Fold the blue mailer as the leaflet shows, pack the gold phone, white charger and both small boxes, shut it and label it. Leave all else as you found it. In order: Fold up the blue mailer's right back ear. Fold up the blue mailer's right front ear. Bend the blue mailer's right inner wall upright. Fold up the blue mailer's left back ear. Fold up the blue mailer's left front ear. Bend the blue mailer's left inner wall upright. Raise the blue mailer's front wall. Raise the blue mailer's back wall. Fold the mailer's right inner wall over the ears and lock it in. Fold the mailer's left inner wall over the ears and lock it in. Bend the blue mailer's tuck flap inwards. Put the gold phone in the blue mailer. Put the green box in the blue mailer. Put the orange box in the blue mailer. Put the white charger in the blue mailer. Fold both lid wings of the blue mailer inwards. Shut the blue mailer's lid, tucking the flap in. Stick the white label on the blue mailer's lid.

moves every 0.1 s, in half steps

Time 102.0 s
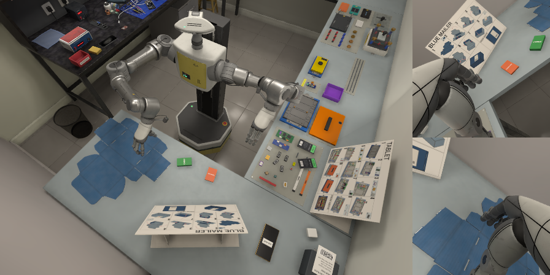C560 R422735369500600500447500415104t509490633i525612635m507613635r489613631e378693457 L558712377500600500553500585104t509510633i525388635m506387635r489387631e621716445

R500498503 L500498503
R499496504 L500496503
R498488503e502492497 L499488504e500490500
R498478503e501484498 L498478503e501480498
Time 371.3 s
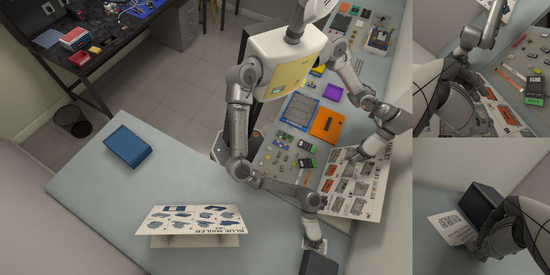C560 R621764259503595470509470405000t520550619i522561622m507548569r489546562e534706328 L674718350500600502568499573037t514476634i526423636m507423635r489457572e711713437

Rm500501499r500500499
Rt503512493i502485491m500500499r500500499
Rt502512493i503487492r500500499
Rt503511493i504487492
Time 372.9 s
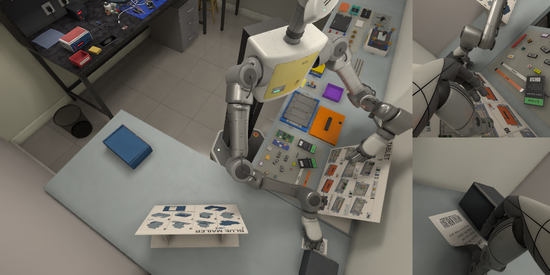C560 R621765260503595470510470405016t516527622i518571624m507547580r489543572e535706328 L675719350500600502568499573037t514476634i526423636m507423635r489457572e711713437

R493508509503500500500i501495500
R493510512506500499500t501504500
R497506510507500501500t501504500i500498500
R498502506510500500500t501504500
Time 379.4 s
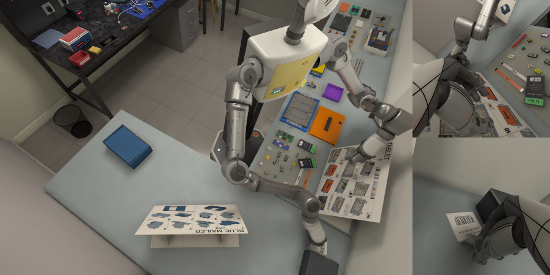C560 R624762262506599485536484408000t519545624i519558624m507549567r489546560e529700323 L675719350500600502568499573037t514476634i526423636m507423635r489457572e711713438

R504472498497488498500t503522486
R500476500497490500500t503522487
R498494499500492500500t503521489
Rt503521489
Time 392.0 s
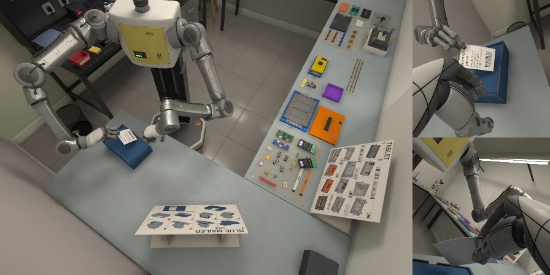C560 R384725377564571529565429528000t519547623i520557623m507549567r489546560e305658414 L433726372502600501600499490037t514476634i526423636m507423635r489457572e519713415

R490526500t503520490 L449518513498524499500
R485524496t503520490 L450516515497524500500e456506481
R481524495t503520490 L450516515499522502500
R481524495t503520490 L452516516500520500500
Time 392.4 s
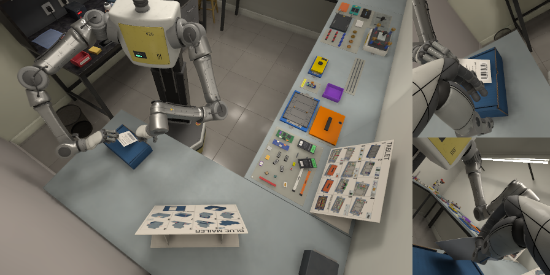C560 R381731376564571529565430528000t519547623i520557623m507549567r489546560e307661413 L423730374502600500597498475037t514476634i526423636m507423635r489457572e511714411

R482524494t503520490 L455518515500520500500
R484524495t503520490 L455518515499520502500
R484526495500500500500t503520490 L455518518499518502500
R487528497t503520490 L457518520500518500500
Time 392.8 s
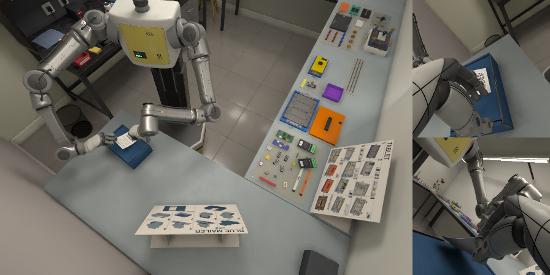C560 R377736374565571529565429528000t519547623i520557623m507549567r489546560e308666413 L413734377502600499592498462037t514476634i526423636m507423635r489457572e504715408

R488528499t503520490 L458516521500516500500
R490526500t503520490 L458516521499516502500
R491524498t503520490 L457518522499516502500
R496520499t503520490 L458518521500516500500
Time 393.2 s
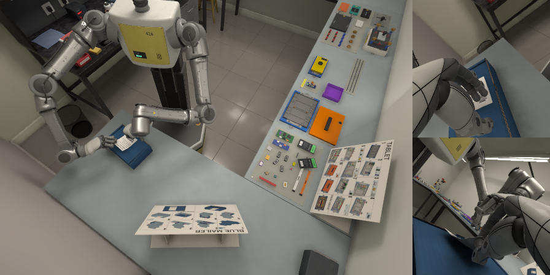C560 R375742373565571529565429528000t519547623i520557623m507549567r489546560e310671413 L404738381502600499587498451037t514476634i526423636m507423635r489457572e496715407

R497518500t503520490 L458518521500514500500
R499510502t503520490 L458516521500512500500e457506500
Rt503520490 L458516521499512502500
Rt503520490 L460518522500510500500
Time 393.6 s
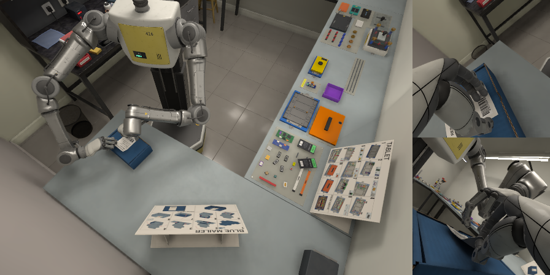C560 R374744373565571529565429528000t519547623i520557623m507549567r489546560e312674413 L395742385502600499582498443037t514476634i526423636m507423635r489457572e488716406

Rt503520490 L463516522500510500500
Rt503520490 L476510514
Rt503520490
Rt503520490 L500500503
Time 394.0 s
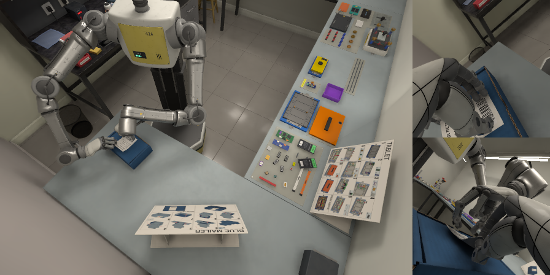C560 R374744373565571529565429528000t519547623i520557623m507549567r489546560e312674413 L391744387502600499580498441037t514476634i526423636m507423635r489457572e483716406

Rt503520490
Rt503520490
Rt503520490
Rt503520490 L502502501
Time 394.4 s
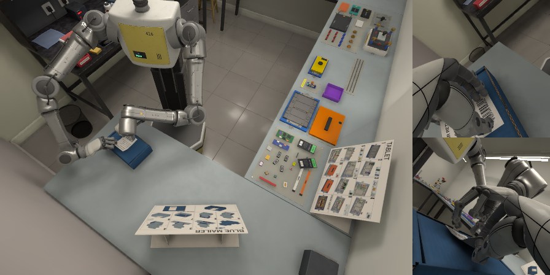C560 R374744373565571529565429528000t519547623i520557623m507549567r489546560e312674413 L391744387502600499580498441037t514476634i526423636m507423635r489457572e483716406

R503498502t503520490 L502510501
Rt503520490 L503518502
Rt503520490 L503518502
R505498504t503520490 L502514501
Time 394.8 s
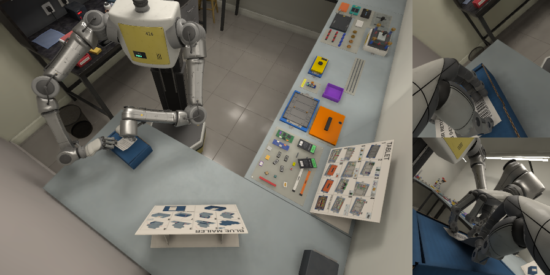C560 R375744373565571529565429528000t519547623i520557623m507549567r489546560e312674413 L391747387502600499580498441037t514476634i526423636m507423635r489457572e484717407

Rt503520490 L502510501
Rt503520490 L503508500
R503498502t503520490 L503508500500500500500
Rt503520490 Lm499498501
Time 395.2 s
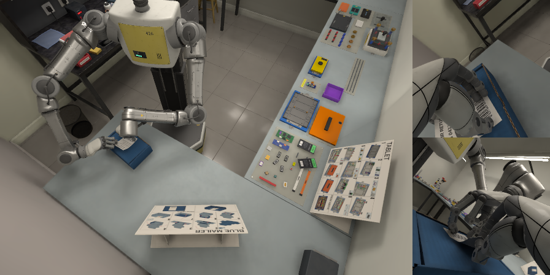C560 R375744373565571528565429528000t519547623i520557623m507549567r489546560e312674413 L391748387501600500580499440036t514476634i526423635m507424634r489457572e484717407

L503508500
Li500498500m499497501
L503510500
L503512500m500497502
L503514500m500497502
Lt500496500i500501501m500500501r500500499
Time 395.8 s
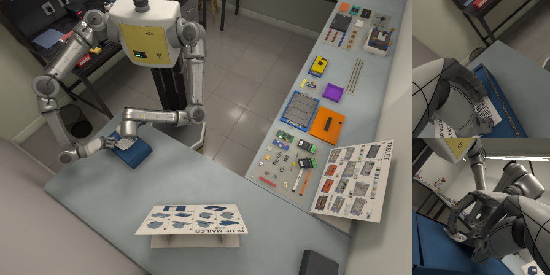C560 R375744373565571528565430528000t519547623i520557623m507549567r489546560e312674413 L391748387500600500580499440037t514477634i526423635m506424634r489457572e484717408

Lt500491499i500503500m500502500r500500497
L503516500t501488498i499504499m500504499
Lt500492499i499503500m500503500r500500497
Lt500498500m500500501r500500497
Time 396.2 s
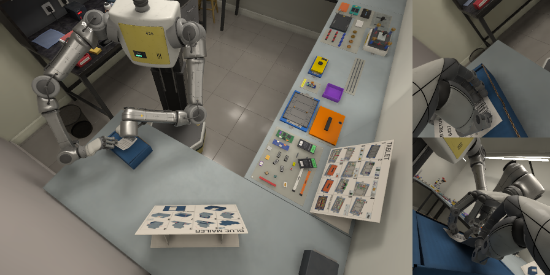C560 R375744373565571528565429528000t519547623i520557623m507549567r489546560e312674413 L390748388500600500580500440026t516468633i526425634m506427634r489457569e483717408

Lt499503501i500501501r500500497
Lt499504501i500500501m500497501r500500497
Lt499505501i500499501r500499498
Rt502511495i502489494 Lt499506501m500496501r500499500
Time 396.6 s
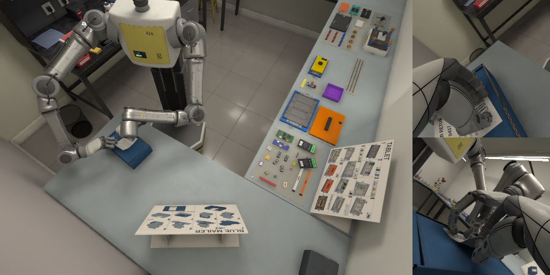C560 R375744373565571528565429528000t519547623i520557623m507549567r489546560e312674413 L390748388500600500580500440026t516468633i526425635m506427634r489456565e483717408

Rt500501500i500499500 Li500498501r500500502
Rt500499500i500501500 Lt499506501r500500503
hold
Rt500499499i500501499 Lr500500502
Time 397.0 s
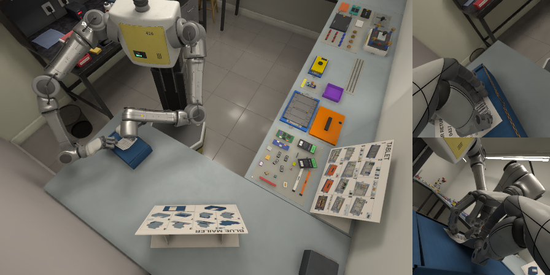C560 R375744374564571529565429528000t519545623i520559623m507549567r489546560e312674413 L390748388500600500580500440029t515471633i526425635m506425634r489456568e483717408

Ri500501500
Rt499495500i499504500 Lr500500502
Rt498489500i499508500m500499505r500498505
Rt498487500i499508501m500498508r500497507
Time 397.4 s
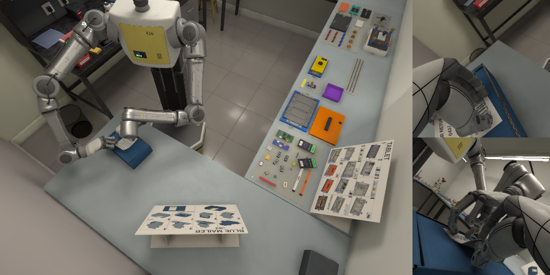C560 R375744374565571529565429528000t518540623i519563623m507549569r489546561e312674413 L390748388500600500580500440030t515471633i526425635m506425634r489456570e483717408

Rt498489499i499504501m500498508r500498508
Rt499493499m499500506r500499506
Rm499500505r500500504
Rm500500502
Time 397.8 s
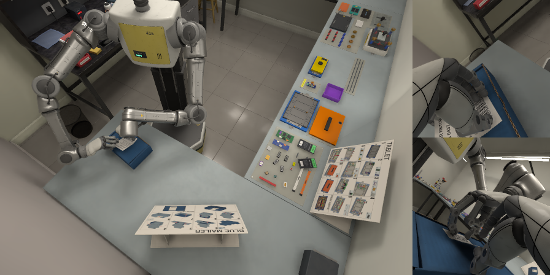C560 R376744374564571529565430529008t517533621i518568624m507547578r489543570e312674413 L390748388500600500580500440030t515471633i526424635m506425634r489456570e483717407

Rt499496500m500500502
Rt499497501
R496500499
R494500498
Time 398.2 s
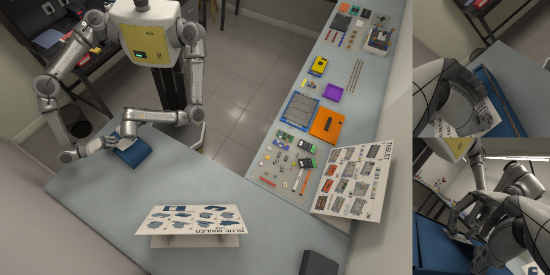C560 R375744374564571529565430529008t517533622i518568624m507547579r489543571e312674413 L390748387500600500580500440030t515471633i526424635m506425634r489456570e483717407

R493502499
R493500499t500498500
R491500498t500499500
R491500498
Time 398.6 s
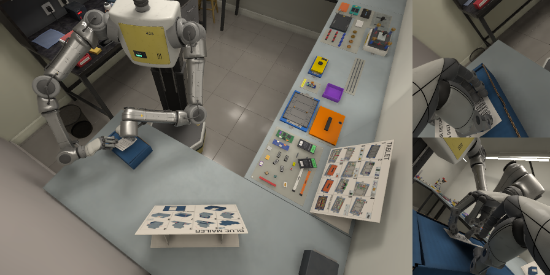C560 R375744373564571529565430529008t517532623i518568624m507547580r489543571e312674413 L390748387500600500580499440031t515472633i526424635m506424634r489456570e483717407

R492498497
R492498497t500499500
R491498495t500500499
R490496497
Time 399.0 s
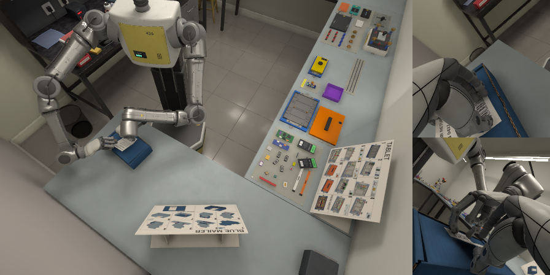C560 R374744373564571529565429528008t517533623i518568624m507547580r489543571e312675413 L390748387500600499580499440033t515473634i526424635m506424634r489456570e483717407

R490496497
R490496497
hold
R495496496t500500498
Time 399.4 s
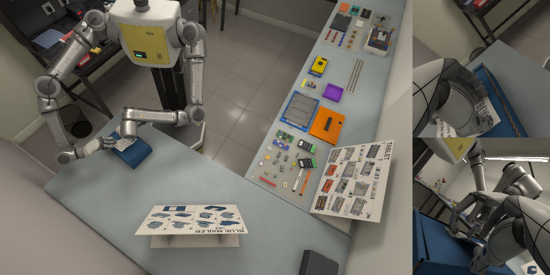C560 R373744373565571529565429528007t517534623i518568624m507547580r489543571e312675413 L390748387501600499580499440033t515474634i526424635m506424634r489456570e483717407

Rt500500499
Rt500501500
R500498500
R492498497
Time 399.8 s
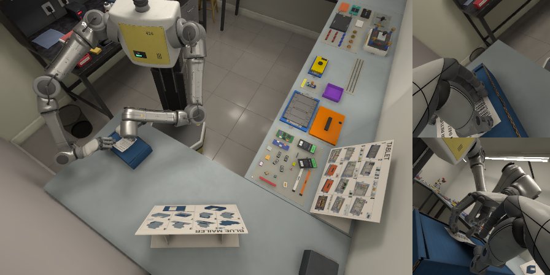C560 R372744372565571529565429528007t517534622i518568624m507547580r489543571e312674413 L390748387501600500580499441033t515474634i526425635m506424634r489456570e483717407

R485496496
R482496496
R474492500e501496498
R461486508
